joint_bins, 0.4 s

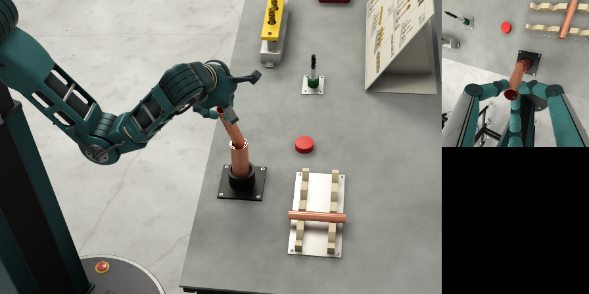R joints -16 27 113 60 -105 141, 438 251 260, -4 33 -94, 2 -94 -33, 21, tips 0 -22 152, 12 7 146, -18 11 152. Torso joints 779. Base. Camera 1096 -691 1308, -41 57 -71, 86 51 -8

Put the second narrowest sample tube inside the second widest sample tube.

118 137 109 113 123 131 11 128 128 128 128 128 128 127 127 128 128 128 128 128
